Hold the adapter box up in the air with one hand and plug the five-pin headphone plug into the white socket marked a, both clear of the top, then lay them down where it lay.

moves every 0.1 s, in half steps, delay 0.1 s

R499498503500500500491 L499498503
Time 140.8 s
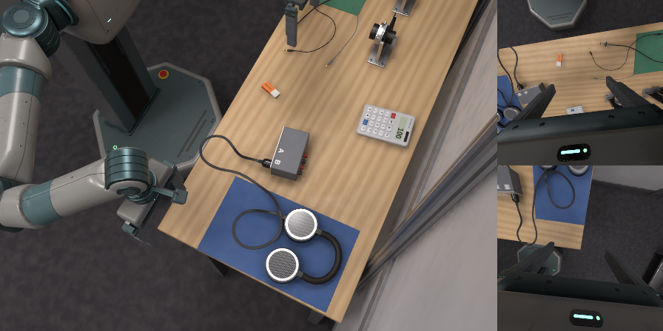C567 R432750324500600500454500411128e355718323 L515747450500600500546500589128e511696534

R505498509498500496500 L499502498499494503500
R512502519496498493491e497490499 L496508493498486508500
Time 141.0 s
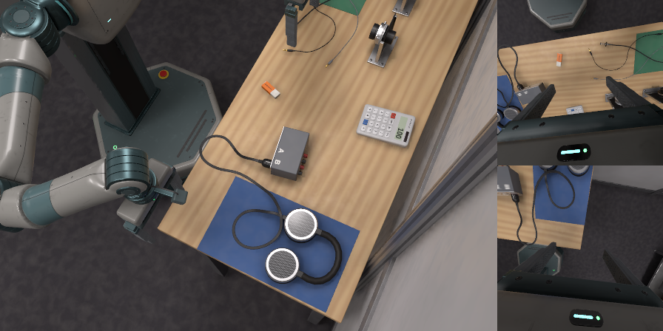C567 R432750325500600500454500411119e355718323 L515747450500600500545500589128e511696534

R521504532494498489500e490480498 L495514487493474513500
R529506541494498485491e490476498 L494520480491466518500
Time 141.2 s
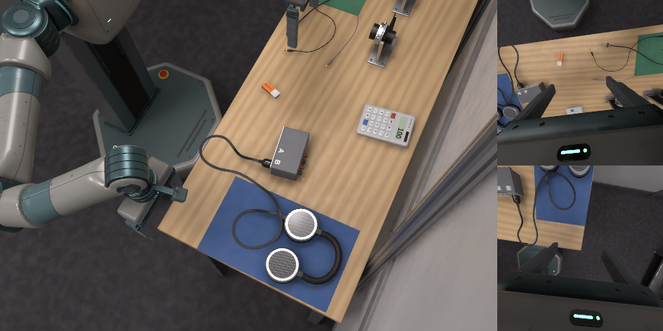C567 R434751326503600499455500411109e354717323 L515748449497600499541502591128e511697534

R536508551492496481500e491486500 L494522476491460521500
R542510557492496477491e496494500 L494526472492458523500
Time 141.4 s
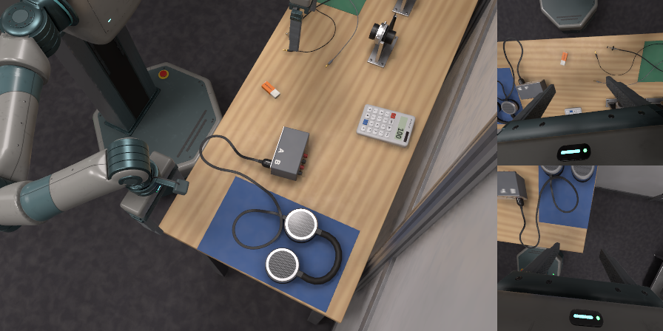C567 R436751330507600497455500411100e353715323 L514750447492600496531506595128e512699534

R547512563490494473500e500506500 L493526470490458524500e503524489
R551512566489494472491 L494526467490456524500e504538495
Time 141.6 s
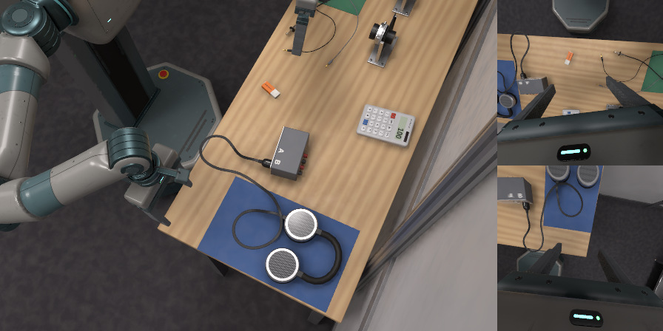C567 R439752333512599495456500410091e352715323 L514751446488599494522509597128e512700533

R552512572489494472500 L494528467490456524500e504540503
R553512574489494472491 L495528469490456524500
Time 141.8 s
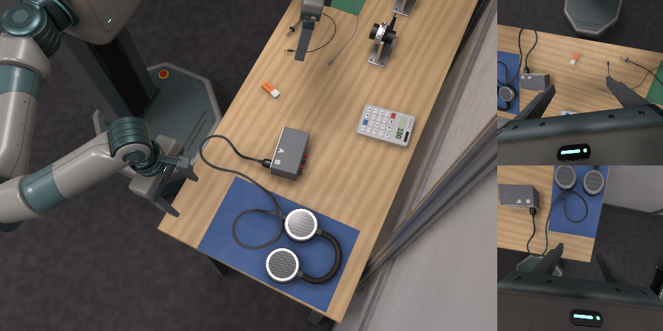C567 R444753339521597491458501409082e352715323 L513754442481598489507513599128e512704533

R553512574489494470500 L494528467489456522500
R555512573489494470491 L496528466490456524500
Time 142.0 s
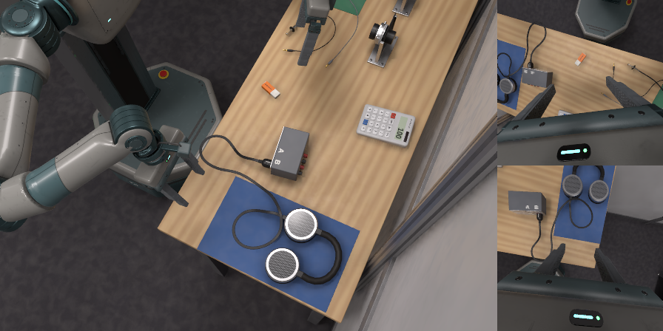C567 R448755344528595489459501409073e354717323 L513756439477596484495516599128e513706533

R555510573489494470500 L495526464490456524500
R553510574489494472491 L495528464490456524500
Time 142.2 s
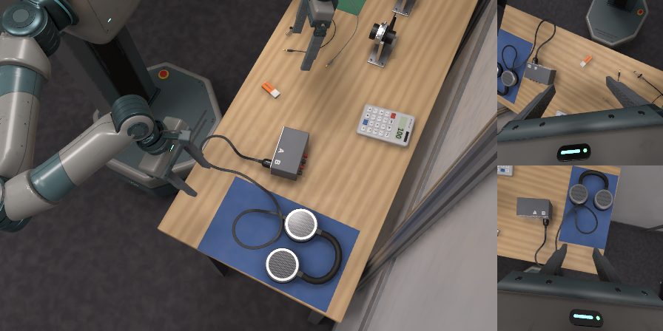C567 R452756350536592486461501408064e355718323 L513759437473594478482517597128e513709534

R553510574489494472500 L496528463490454524500
R553510574489496472491 L496528463490454524500
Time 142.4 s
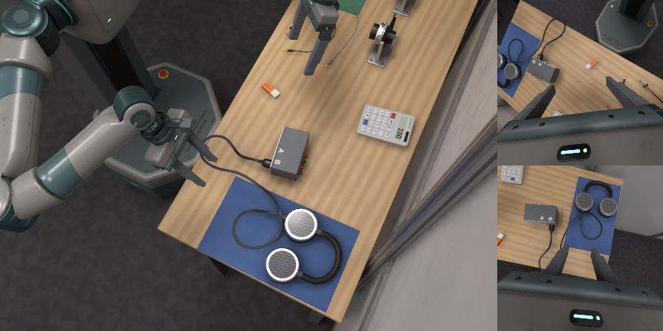C567 R456757355543589484462501407055e358720323 L512761434471592473469518593128e513712534

R553510574489496470500 L496528462489456522500
R553510574489494470500 L496530462487456523500
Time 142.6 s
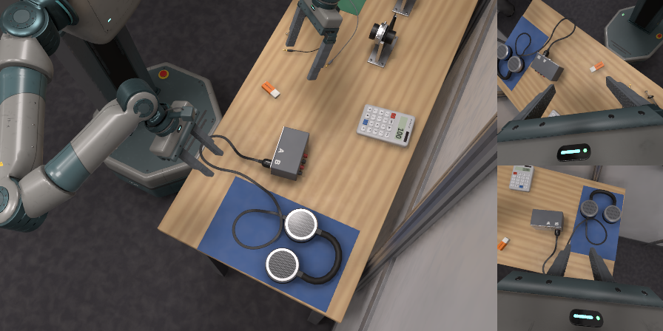C567 R460758360549585482463501407047e362722323 L512763431469589467457518588128e513715535

R552510572487494471500 L496532459487456523500
R551508570488494473500 L496532459488456524500
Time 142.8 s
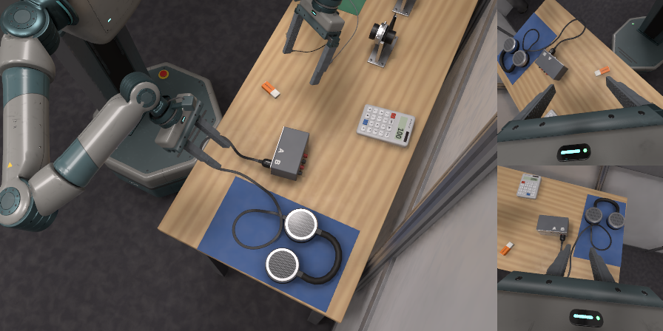C567 R465759366556580480465501406047e366724324 L512766427468586460446518582128e513719536

R547506568489494474500 L495532457490456524500
R543506563491496475500 L497534456490456524500
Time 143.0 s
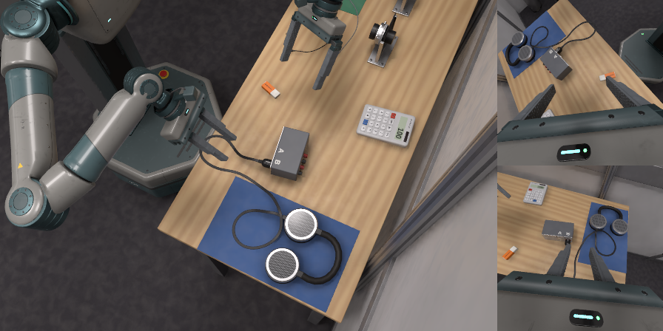C567 R469759371562576478466500406047e371727325 L512768424467583454436516575128e513722537

R536504556492496477500 L496536454490456524500
R532506547492496481500 L495538453490454524500
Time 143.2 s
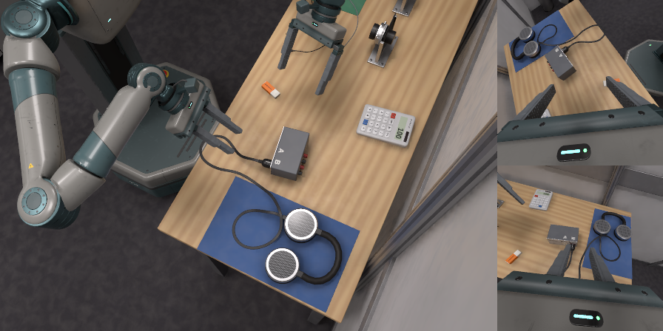C567 R472760375567571477467500406047e375730327 L512771420468579448426514566128e512725538

R526504541494496485500 L495542448490456524500
R522502533495498487500 L493546445490456524500e494542494
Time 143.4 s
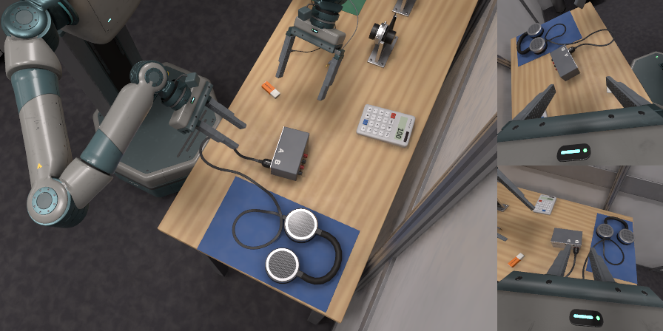C567 R474760379570568476468500405047e378732328 L512775416470576443418510556128e512729538

R515500524497498490500 L491550439489458522500
L489554436491460521500
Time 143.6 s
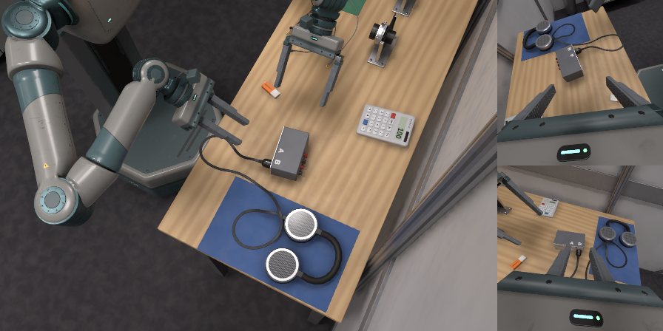C567 R476761381572565476468500405047e380734329 L511779412472573437412506547128e512732537

R502498508 L489554436491466516500
L487552441493476513500
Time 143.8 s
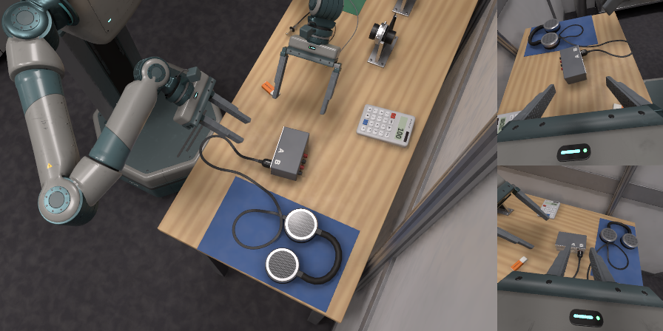C567 R476761381573564476469500405047e381734329 L510783407475570433407502537128e511735536

L487540455
hold
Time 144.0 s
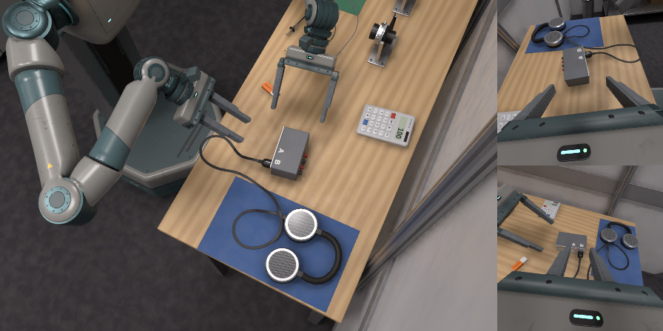C567 R476761382573564476469500405047e381734329 L510787402476568431406500533128e510738533

L494510489
L499502498500498500500
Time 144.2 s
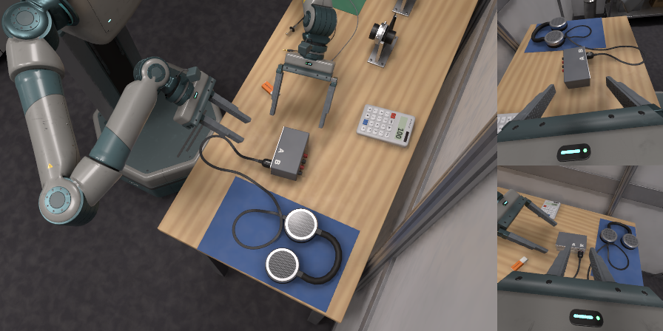C567 R476761382573564476469500405047e381734329 L509788401476568430405500532128e510739532

L498500501
hold
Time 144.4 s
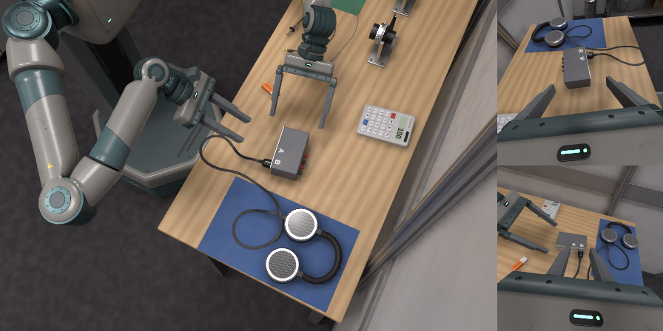C567 R476761382573564476469500405047e381734329 L509788401477568430405500531128e510739532

hold
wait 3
R499496503 L497496504
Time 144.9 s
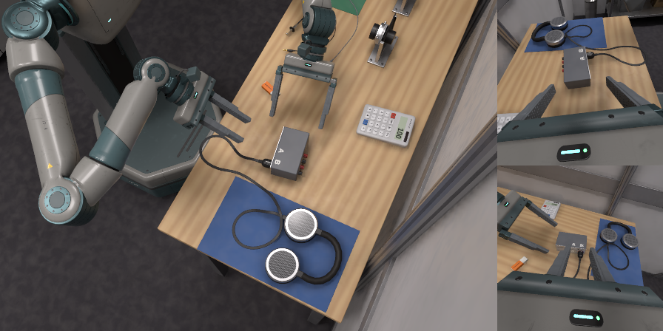C567 R476761382573564476469500405047e381734329 L509788401477568431405500531128e510739532

hold
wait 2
L498498501
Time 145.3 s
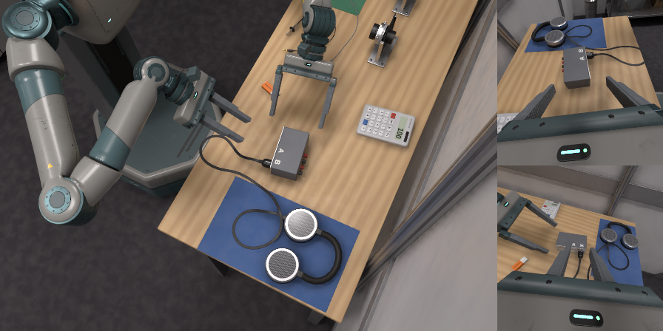C567 R476761382573564476469500405047e381734329 L509788401477568431405500531128e510739532

L501508493
L501520481
L498536467
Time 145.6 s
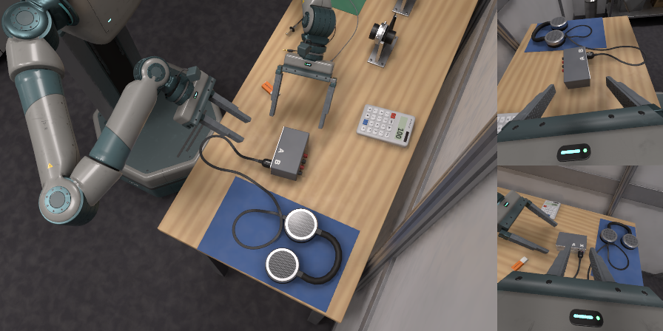C567 R476761382573564476469500405047e381734329 L509788401477568431405500531128e510739532

L493544456
L486548453
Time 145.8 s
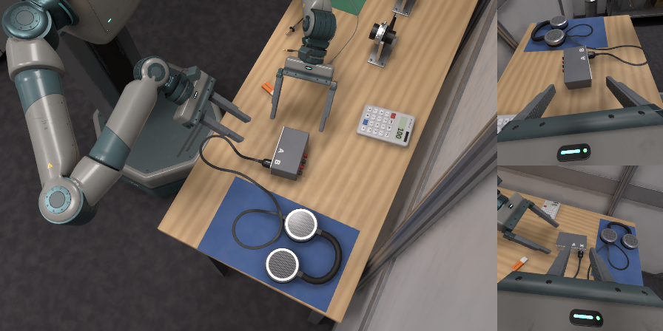C567 R476761382573564476469500405047e381734329 L509792398477568431405500531128e509741528

L485546454
L486540460499500498500
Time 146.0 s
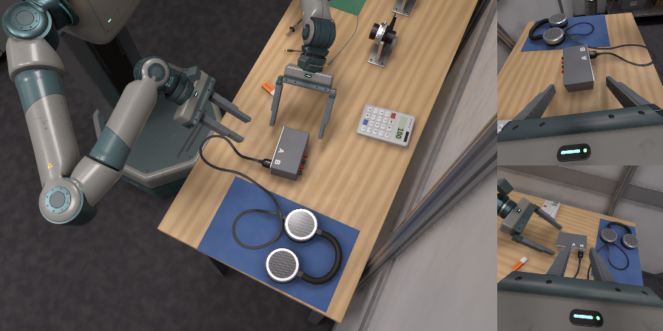C567 R476761382573564476469500405047e381734329 L508796394476568431405499532128e508744524

L488530468
L491520480
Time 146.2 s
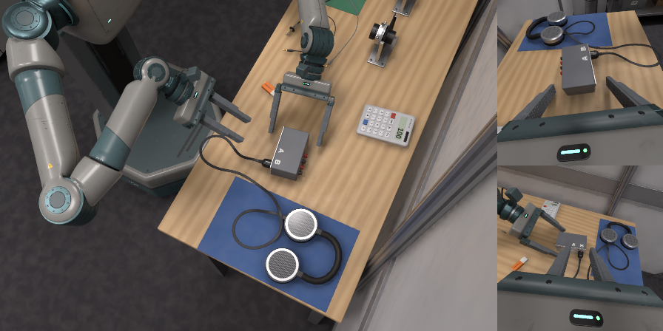C567 R476761382573564476469500405047e381734329 L507798391477568431405499532128e508745522

hold
hold
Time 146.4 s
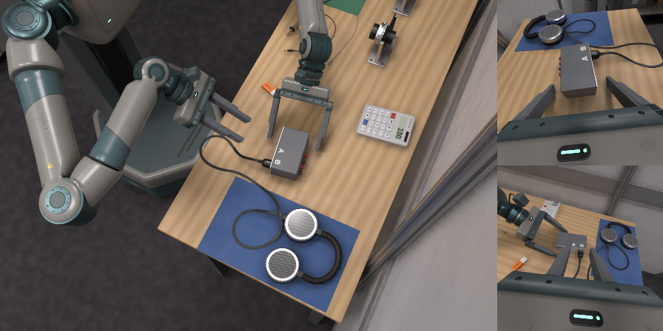C567 R476761382573564476469500405047e381734329 L507801389477568431405500532128e507746519

L498498501500500500460
L498498501500500500460
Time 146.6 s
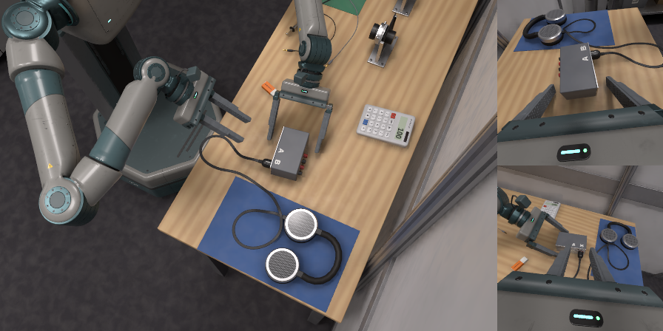C567 R476761382573564476469500405047e381734329 L507801389477568431405500532126e507746519

L499498503500500500460
L499496503500500500460
